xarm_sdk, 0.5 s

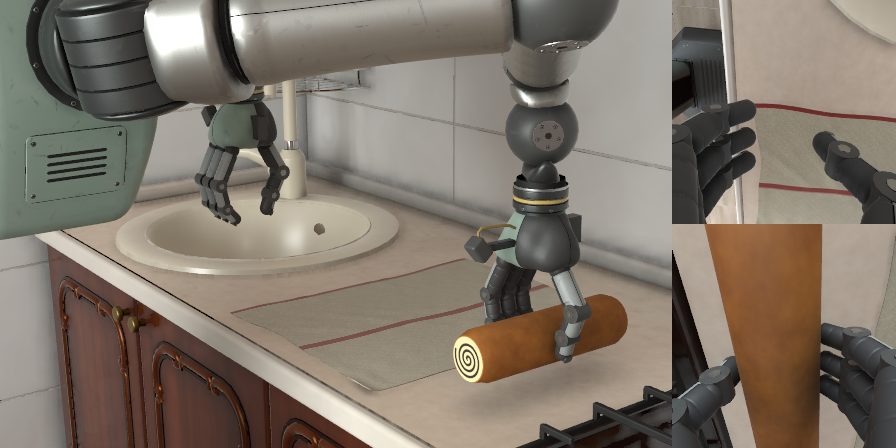R 518 -257 63, 0 -1 -100, -3 100 -1, 54, tips 0 -39 145, 23 32 146, 0 32 147, -23 33 147. L 395 195 139, -1 0 -100, 100 1 -1, 44, tips 0 32 145, 23 -30 146, 0 -30 146, -23 -30 146. Base. Camera -284 -1121 519, 51 82 -27, 84 -54 -2
right.set_servo_cartesian([518.5, -256.8, 63.1, -179.3, 0.0, -178.0])
right.set_gripper_position(364)
right.move_thumb(0.0, -39.3, 144.7)
right.move_index(23.0, 32.5, 146.5)
right.move_middle(0.0, 32.5, 146.6)
right.move_ring(-23.0, 32.5, 146.7)
left.set_servo_cartesian([394.8, 195.2, 138.6, -179.3, 0.2, 90.8])
left.set_gripper_position(295)
left.move_thumb(0.0, 31.9, 145.1)
left.move_index(23.0, -29.7, 146.2)
left.move_middle(0.0, -29.7, 146.2)
left.move_ring(-23.0, -29.7, 146.2)
base.move(0.0, 0.0, 0.0)

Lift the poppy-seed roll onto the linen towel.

right.set_servo_cartesian([523.4, -227.1, 68.4, -179.4, -0.2, -167.5])
right.set_gripper_position(266)
right.move_thumb(0.0, -30.6, 143.3)
right.move_index(23.0, 27.2, 145.6)
right.move_middle(0.0, 27.3, 145.8)
right.move_ring(-23.0, 27.3, 145.9)
left.set_servo_cartesian([394.7, 195.3, 138.6, -179.4, 0.2, 90.8])
left.set_gripper_position(296)
left.move_thumb(0.0, 31.7, 145.1)
left.move_index(23.0, -30.3, 146.0)
left.move_middle(0.0, -30.3, 146.0)
left.move_ring(-23.0, -30.3, 146.0)
base.move(0.0, -0.1, 0.0)
